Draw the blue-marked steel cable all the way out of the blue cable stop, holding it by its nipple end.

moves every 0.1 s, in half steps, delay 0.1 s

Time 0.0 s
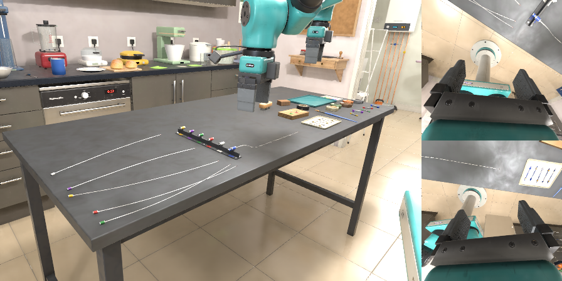C520 R591522516499600501547500588094 L528542423501600499547500588094

hold
L498506506500494500500
L494512515500486500500
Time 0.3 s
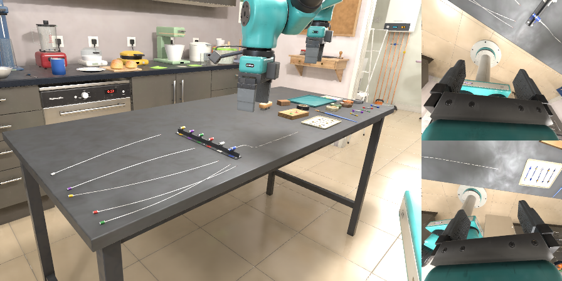C520 R591522516499600501547500588094 L528542423501600500546500589094

L491522526500476500500
L488528533500468500500
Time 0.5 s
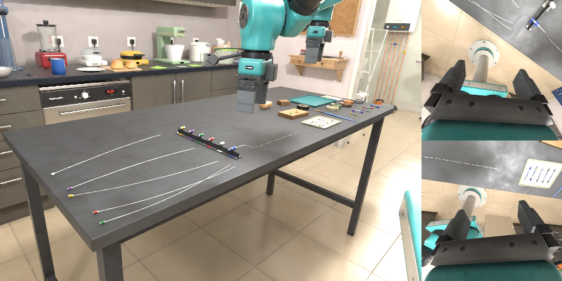C520 R591522516499600501547500588094 L527544425501600499540500592094

L486534539500466500500
L485536541500464500500
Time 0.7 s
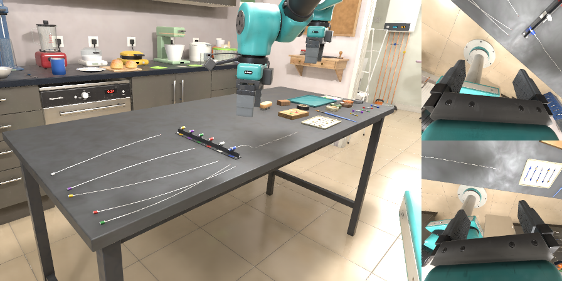C520 R591522516499600501547500588094 L526547429501600499528500596094

L485536541502464501500
L486538544502466501500
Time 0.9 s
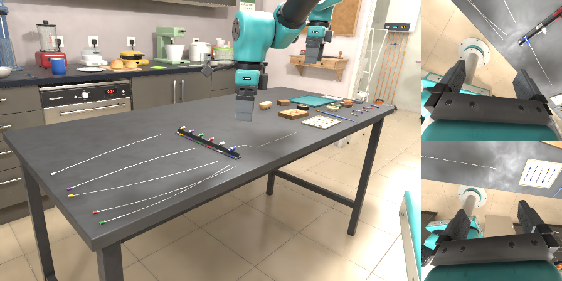C520 R591522516499600501547500588094 L524551434501600499514501599094

L486536544500466500500
L484536543500464500500
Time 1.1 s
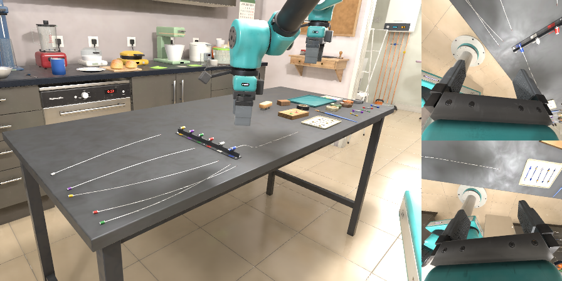C520 R591522516499600501547500588094 L522555439500600500501500600094

L484538543502464501500
L484538543502466501500
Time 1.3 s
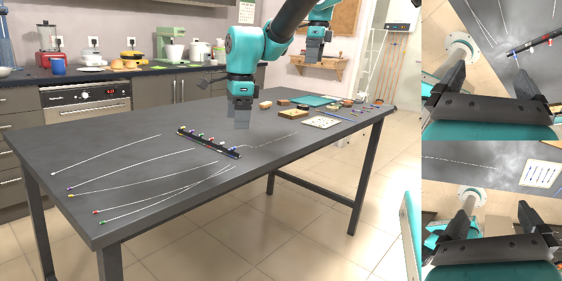C520 R591522516499600501547500588094 L521559443501600499487501599094

L485538541500464500500
L486540539500464500500
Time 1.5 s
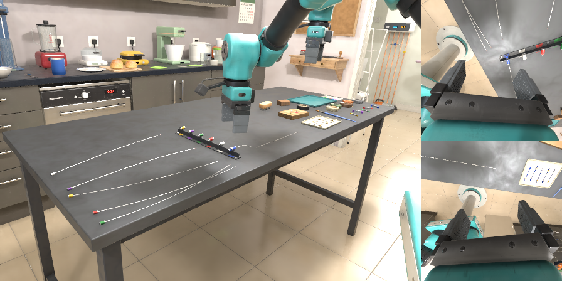C520 R591522516499600501547500588094 L519564448500600500474500597094

L488542533502466501500
L490542527502466501500
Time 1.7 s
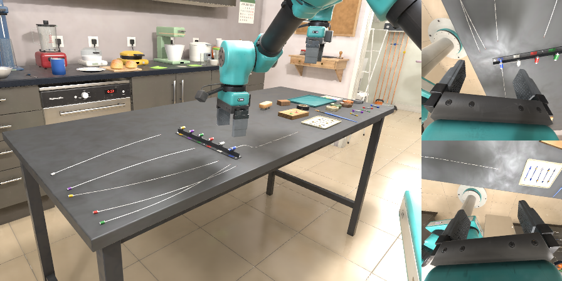C520 R591522516499600501547500588094 L517568452500600500461501592094

L493534520500466500500
L496530512500464500500
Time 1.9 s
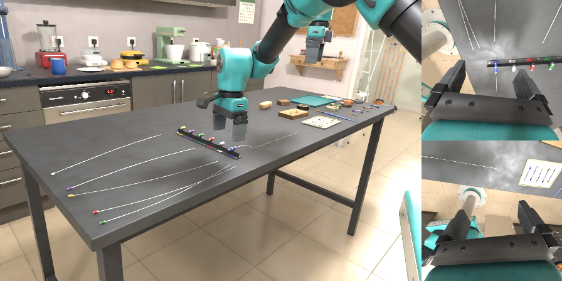C520 R591522516499600501547500588094 L516572455500600500449500586094

L499520504502470501500
L500512503502476501500
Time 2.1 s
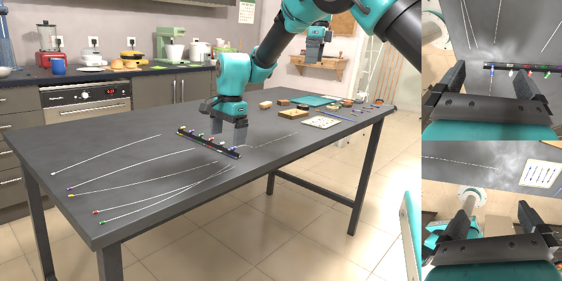C520 R591522516499600501547500588094 L516575456500600500438500579094

L500504500500486500500
L500502500
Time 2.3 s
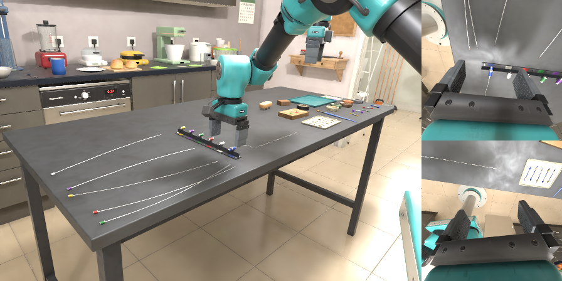C520 R591522516499600500547500588094 L516576456500600500432500574094

hold
L500500500500500500500
L500500500500500500460
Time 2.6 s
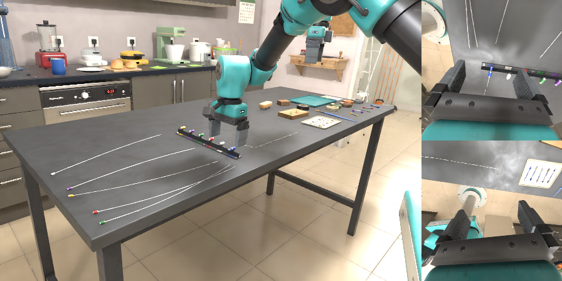C520 R591522516499600500547500588094 L516576456500600500432500573094

L499508502500500500460
L500522503500500500460
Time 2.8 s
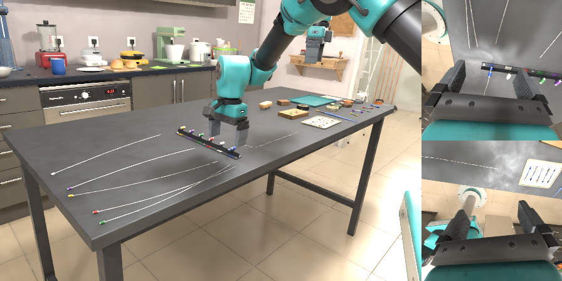C520 R591522516499600500547500588094 L516576456500600500432500573092

L501536506500500500460
L501542506500500500460
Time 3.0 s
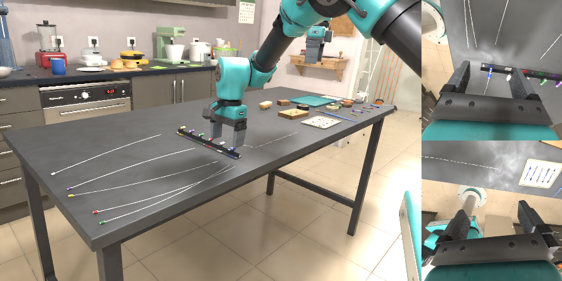C520 R591522516499600500547500588094 L516578456500600500432500573074

L499534502500500500460
L500522500502500501460
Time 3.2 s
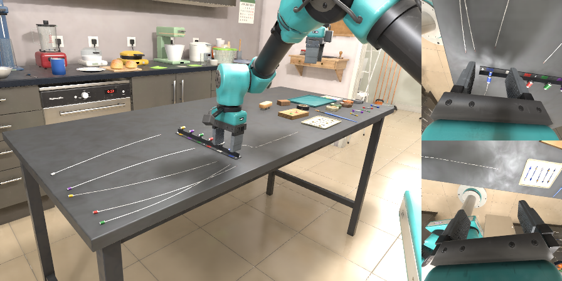C520 R591522516499600500547500588094 L516583457500600500432500573056

L500510500502500501460
L500504500500500500462
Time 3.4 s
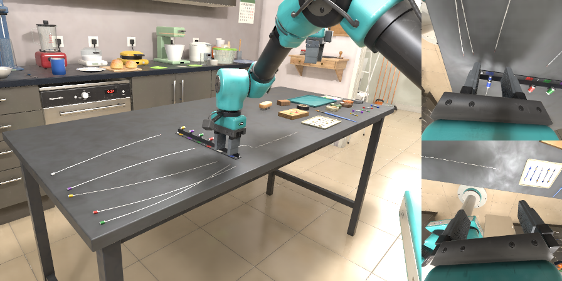C520 R591522516499600500547500588094 L516586457500600500432500573038

hold
hold
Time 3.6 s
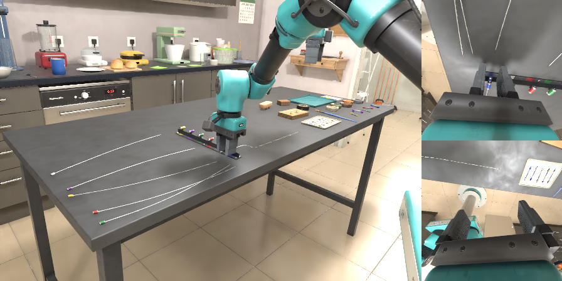C520 R591522516499600500547500588094 L516586457500600500432500573020

hold
hold
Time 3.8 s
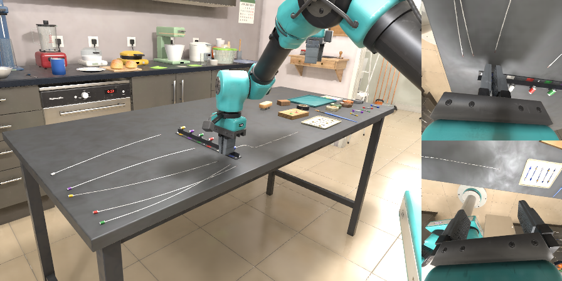C520 R591522516499600500547500588094 L516586457500600500432500573005

L495500494
L486500485
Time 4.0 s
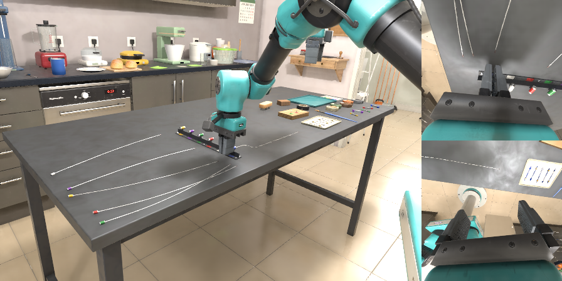C520 R591522516499600500547500588094 L516586457500600500432500573005

L474500474
L464498464
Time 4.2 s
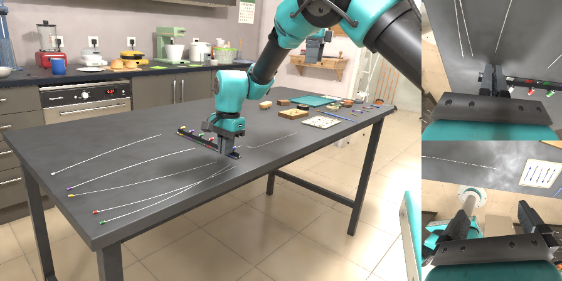C520 R591522516499600500547500588094 L515586455500600500432500573005

L452500450
L443500442
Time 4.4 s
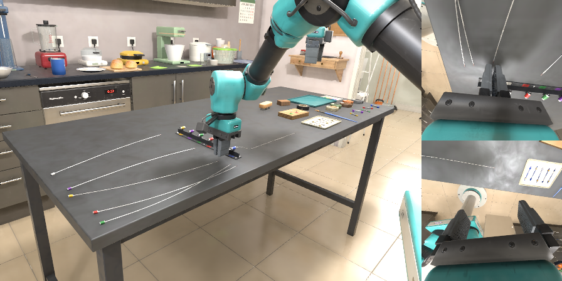C520 R591522516499600500547500588094 L511586452500600500432500573005

L435500433
L430500430
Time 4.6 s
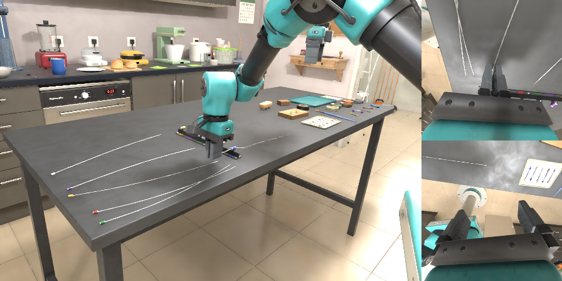C520 R591522516499600500547500588094 L505586445500600500432500573005

L429500427
L428500426
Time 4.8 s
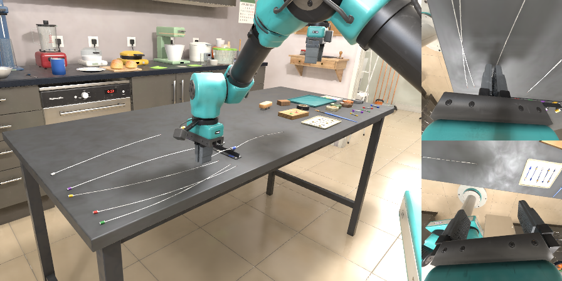C520 R591522516499600500547500588094 L497586438500600501432500573005

L429500427
L428500428
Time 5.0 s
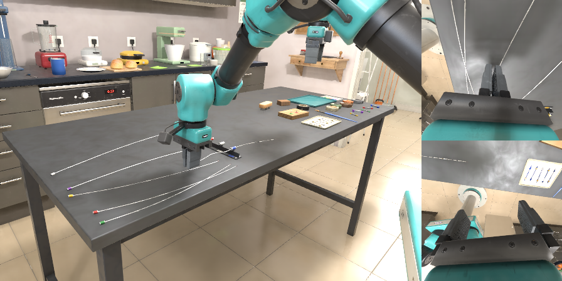C520 R591522516499600500547500588094 L489586430500600501432500573005

L427500427
L429500427
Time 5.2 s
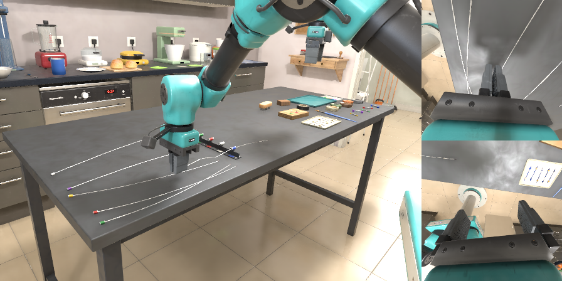C520 R591522516499600500547500588094 L482586422500600501432500573005

L428500426
L428500426
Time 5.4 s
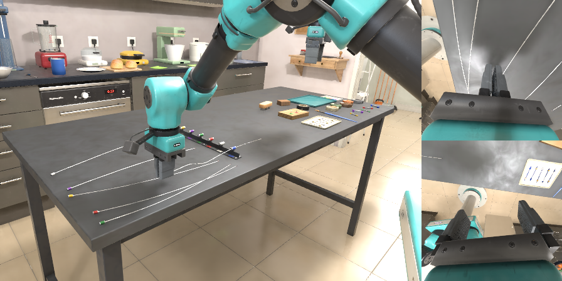C520 R591522516499600500547500588094 L474586414500600501432500573005

L430500430
L428500428
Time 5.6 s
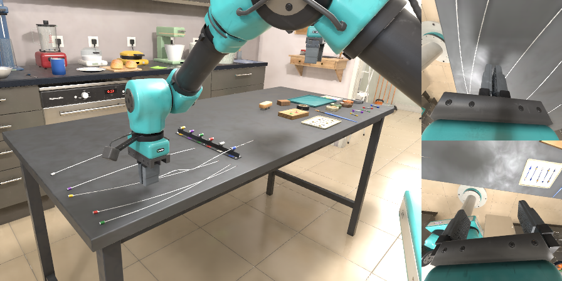C520 R591522516499600500547500588094 L466586406500600501432500573005

L426500432
L424502438
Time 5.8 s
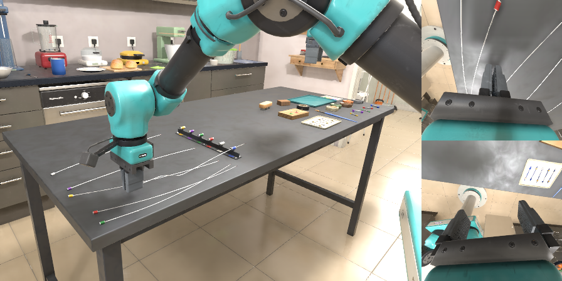C520 R591522516499600500547500588094 L458586398500600501432500573005

L426506449
L434510465
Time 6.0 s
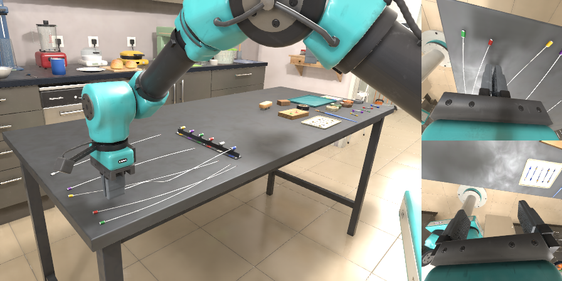C520 R591522516499600500547500588094 L450586391500600501432500573005

L449512475
L466516485
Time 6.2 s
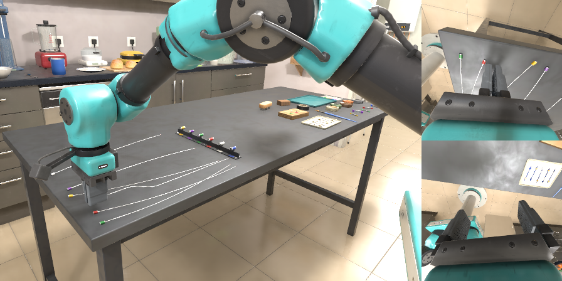C520 R591522516499600501547500588094 L442587387500600501432500573005

L479514492
L488512496
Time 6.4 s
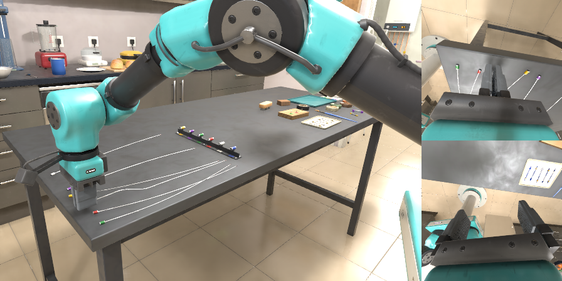C520 R591522516499600501547500588094 L438589385500600501432500573005

hold
hold
